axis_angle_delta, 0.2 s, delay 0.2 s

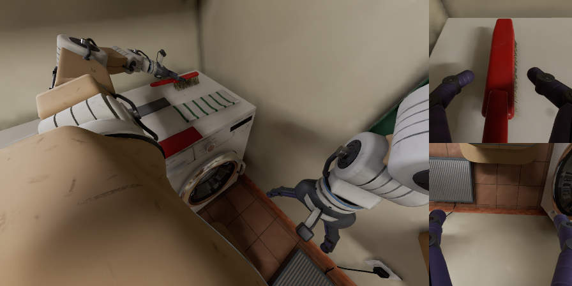R 283 14 46, 0 0 -100, 0 100 0, 126, tips 0 -74 146, 0 74 147. L 401 799 65, 83 8 -55, 9 -100 -1, 64, tips 0 41 146, 0 -40 147. Camera 76 66 426, 40 51 -76, 79 -61 0

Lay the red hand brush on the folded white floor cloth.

right position: 0.0 0.0 0.0; rotation: -0.58 0.79 -0.18 0.1
left position: -0.1 -0.1 0.1; gripper: 6.4; thumb: 0.0 0.0 0.0; index: 0.0 0.0 0.0
